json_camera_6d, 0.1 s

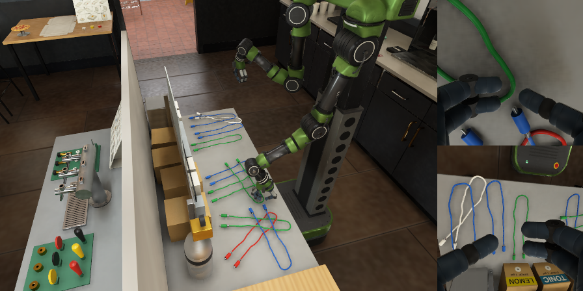R 135 -403 1778, 7 85 52, 43 44 -79, 23, tips 0 -21 129, 12 20 130, -12 20 131. L 238 287 1504, 2 75 66, 95 19 -24, 17, tips 0 17 129, 12 -17 130, -12 -17 130. Base. Camera 1229, -2 -75 -66
{"right": {"position": [0.135, -0.403, 1.778], "rotation": [0.900, -0.276, 0.337, 0.430, 0.443, -0.786], "gripper": 0.023, "thumb": [0.000, -0.021, 0.129], "index": [0.012, 0.020, 0.130], "middle": [-0.012, 0.020, 0.131]}, "left": {"position": [0.238, 0.287, 1.504], "rotation": [0.308, -0.634, 0.709, 0.951, 0.189, -0.245], "gripper": 0.017, "thumb": [0.000, 0.017, 0.129], "index": [0.012, -0.017, 0.130], "middle": [-0.012, -0.017, 0.130]}, "base": [0.000, 0.000, 0.000]}

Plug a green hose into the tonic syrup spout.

{"right": {"position": [0.135, -0.403, 1.778], "rotation": [0.900, -0.276, 0.337, 0.430, 0.444, -0.786], "gripper": 0.023, "thumb": [0.000, -0.021, 0.129], "index": [0.012, 0.020, 0.130], "middle": [-0.012, 0.020, 0.131]}, "left": {"position": [0.238, 0.296, 1.512], "rotation": [0.292, -0.637, 0.713, 0.956, 0.177, -0.233], "gripper": 0.018, "thumb": [0.000, 0.018, 0.130], "index": [0.012, -0.016, 0.130], "middle": [-0.012, -0.016, 0.130]}, "base": [0.000, 0.000, 0.000]}
